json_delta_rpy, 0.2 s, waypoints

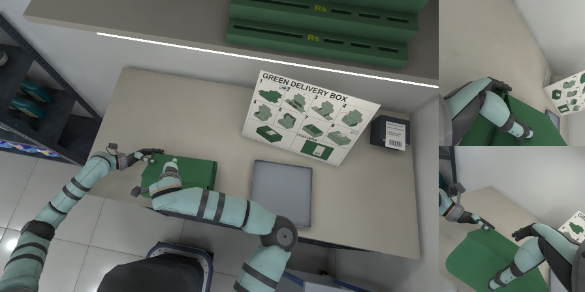R 461 0 1070, -14 24 -96, 99 1 -14, 81, tips 13 -11 103, 18 89 104, 4 90 105. L 557 86 941, 6 -100 1, -65 -2 76, 81, tips 14 5 104, 18 -89 104, 3 -90 105. Base. Camera 314 -193 1861, 34 6 -94, 19 -98 1

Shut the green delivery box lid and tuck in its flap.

{"right": {"position": {"x": -3.8, "y": 34.1, "z": -14.3}, "rotation": {"roll": -3.3, "pitch": 2.5, "yaw": 1.9}, "thumb": {"thumb_x": 0.0, "thumb_y": -0.3, "thumb_z": 0.5}, "index": {"index_x": -0.1, "index_y": -0.1, "index_z": -0.1}, "middle": {"middle_x": 0.0, "middle_y": -0.1, "middle_z": -0.1}}, "left": {"position": {"x": -0.2, "y": 0.4, "z": -0.2}, "rotation": {"roll": 0.0, "pitch": -0.1, "yaw": 0.0}, "thumb": {"thumb_x": -2.0, "thumb_y": 0.0, "thumb_z": -0.5}, "index": {"index_x": -0.1, "index_y": 0.0, "index_z": 0.0}}, "base": {"forward": 0.1, "left": 0.0, "turn_left": 0.0}}
